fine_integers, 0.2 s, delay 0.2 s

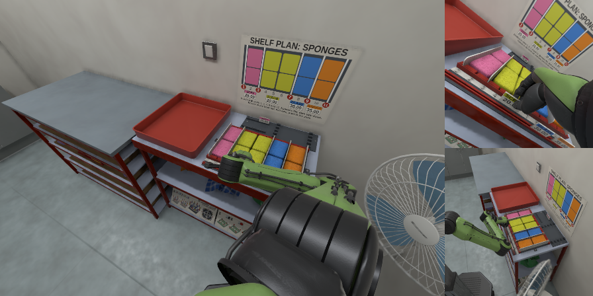R 340 -439 67, 4 -18 -98, 29 -94 19, 0, tips 14 40 124, 24 54 125, 6 53 125, -10 43 56. Base. Head -49 46. Camera 103 -61 641, 46 -52 -72, -75 -66 0
33966,-43872,6712,29208,4311,127,0,1441,4026,12372,2351,5377,12498,579,5326,12499,-999,4349,5603,0,0,0,-8508,7982

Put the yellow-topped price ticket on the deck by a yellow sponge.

34038,-43977,5897,29357,4199,156,34,1478,5321,11875,2226,4814,12264,541,4647,12160,-998,4357,5605,-3,0,-3,-8498,7982
